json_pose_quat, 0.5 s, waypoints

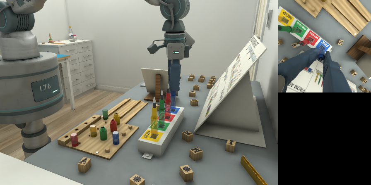R 739 25 120, 0 2 -100, -36 93 2, 20. Base. Camera 915 -613 336, -40 85 -34, 91 42 -2
{"arm": {"position": [0.739, 0.025, 0.120], "rotation": [0.003, -0.183, 0.983, 0.009], "gripper": 0.020}, "base": [0.000, 0.000, 0.000]}

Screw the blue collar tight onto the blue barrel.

{"arm": {"position": [0.750, 0.021, 0.119], "rotation": [0.004, 0.363, 0.932, 0.008], "gripper": 0.014}}
